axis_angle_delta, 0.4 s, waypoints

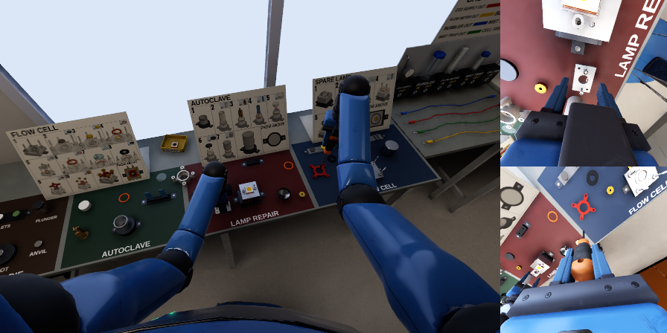R 661 -247 271, 0 0 -100, -24 -97 0, 32. L 518 139 45, 0 0 -100, -95 -30 0, 56. Base. Camera 102 4 910, 57 3 -82, 6 -100 0

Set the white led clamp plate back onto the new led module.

right position: 0.1 0.0 0.0; rotation: 0.27 -0.01 0.96 0.7; gripper: 0.0
left position: 0.0 0.0 -3.1; rotation: -0.90 0.44 -0.04 0.3
base: 0.0 0.0 0.0
